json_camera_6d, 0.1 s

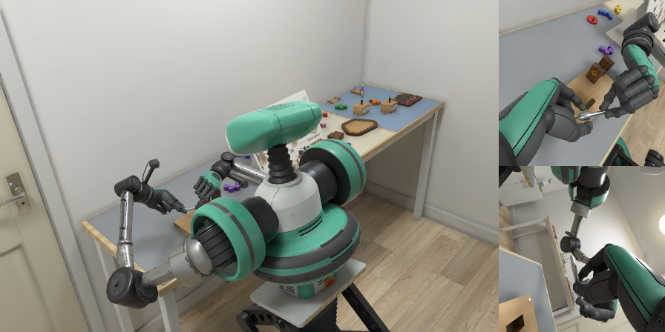R -173 135 1497, -60 78 -19, 16 -12 -98, 0, tips 16 38 124, 16 55 125, 7 45 63, -10 43 56, -22 42 51. L -224 145 1488, 79 57 22, 17 15 -97, 10, tips 15 -30 125, 15 -65 126, 6 -43 74, -10 -40 66, -21 -39 60. Base. Camera 1773, -6 -87 -50
{"right": {"position": [-0.173, 0.135, 1.497], "rotation": [0.784, 0.619, 0.049, 0.157, -0.122, -0.980], "gripper": 0.000, "thumb": [0.016, 0.038, 0.124], "index": [0.016, 0.055, 0.125], "middle": [0.007, 0.045, 0.063], "ring": [-0.010, 0.043, 0.056], "little": [-0.022, 0.042, 0.051]}, "left": {"position": [-0.224, 0.145, 1.488], "rotation": [0.587, -0.810, -0.020, 0.170, 0.147, -0.974], "gripper": 0.010, "thumb": [0.015, -0.030, 0.125], "index": [0.015, -0.065, 0.126], "middle": [0.006, -0.043, 0.074], "ring": [-0.010, -0.040, 0.066], "little": [-0.021, -0.039, 0.060]}, "base": [0.000, 0.000, 0.000]}

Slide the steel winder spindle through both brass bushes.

{"right": {"position": [-0.173, 0.135, 1.497], "rotation": [0.783, 0.620, 0.048, 0.156, -0.122, -0.980], "gripper": 0.000, "thumb": [0.017, 0.058, 0.116], "index": [0.020, 0.036, 0.117], "middle": [0.006, 0.045, 0.063], "ring": [-0.010, 0.043, 0.056], "little": [-0.021, 0.042, 0.051]}, "left": {"position": [-0.224, 0.145, 1.488], "rotation": [0.587, -0.810, -0.020, 0.170, 0.147, -0.974], "gripper": 0.002, "thumb": [0.014, -0.035, 0.125], "index": [0.015, -0.058, 0.126], "middle": [0.006, -0.043, 0.074], "ring": [-0.010, -0.040, 0.066], "little": [-0.021, -0.039, 0.060]}, "base": [0.000, 0.000, 0.000]}
